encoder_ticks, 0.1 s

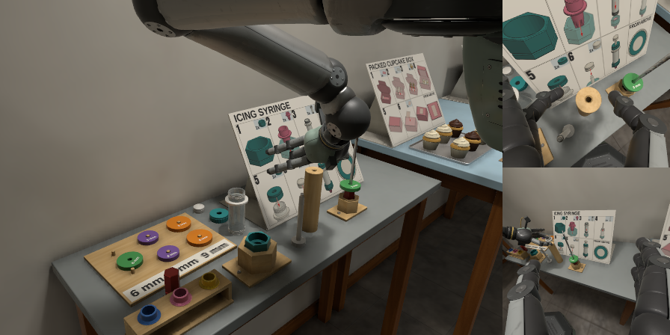R joints -25 45 50 121 -69 22 147, 450 -359 370, 65 70 -30, 71 -70 -10, 126, tips 0 -75 145, 23 74 147, 0 74 147, -23 74 147. L joints 86 34 -120 124 -35 -63 -129, 524 70 184, 72 -18 -67, -24 -97 0, 62, tips 0 40 145, 23 -101 131, 0 -39 147, -23 -102 129. Torso joints 851. Base. Camera -199 514 545, 85 -34 -41, -37 -93 2
1763,2558,2611,3427,1266,2302,3724,126,0,-75,145,23,74,147,0,74,147,-23,74,147,3031,2431,682,3461,1655,1326,582,62,0,40,145,23,-101,131,0,-39,147,-23,-102,129,851,0,0,2048

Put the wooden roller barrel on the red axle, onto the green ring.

1763,2559,2611,3426,1266,2302,3723,126,0,-75,145,23,74,147,0,74,147,-23,74,147,3025,2421,669,3452,1678,1320,570,62,0,40,145,23,-103,128,0,-39,147,-23,-102,129,851,0,0,2048
